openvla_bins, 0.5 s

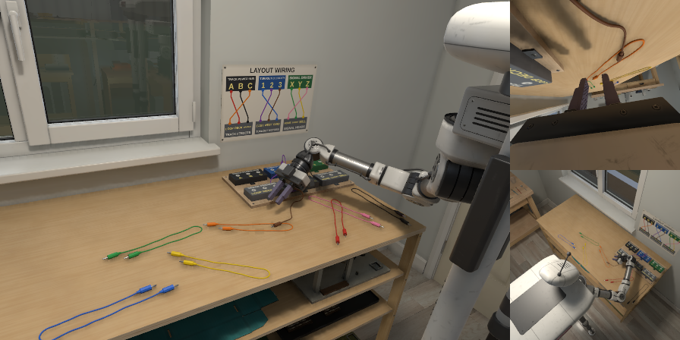R 68 96 1144, -62 75 -21, 66 36 -66, 26. Base. Camera 616, 7 -91 -41

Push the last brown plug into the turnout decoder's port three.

126 171 89 127 137 132 40 128 128 128
